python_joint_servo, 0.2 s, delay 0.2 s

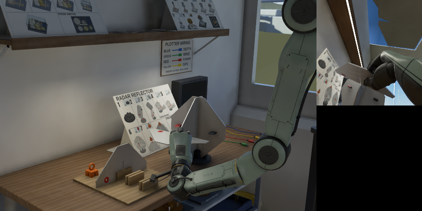R joints 40 3 61 -126 -86 123, 287 -459 159, -32 -94 -12, -3 -11 99, 0, tips 19 40 150, 28 55 144, 7 55 142, -13 45 71. Torso joints 787. Base. Camera 745 990 651, -25 -94 -23, -97 25 2
arm.servo_j([0.698, 0.049, 1.067, -2.206, -1.509, 2.139])
arm.gripper.move(0.000)
arm.move_thumb(0.019, 0.040, 0.150)
arm.move_index(0.028, 0.055, 0.144)
arm.move_middle(0.007, 0.055, 0.142)
arm.move_ring(-0.013, 0.045, 0.071)
torso.move(0.787)
base.move(0.000, 0.000, 0.000)

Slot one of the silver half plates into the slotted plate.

arm.servo_j([0.770, 0.038, 1.079, -2.243, -1.458, 2.178])
arm.move_thumb(0.021, 0.078, 0.134)
arm.move_index(0.025, 0.042, 0.136)
arm.move_middle(0.006, 0.042, 0.133)
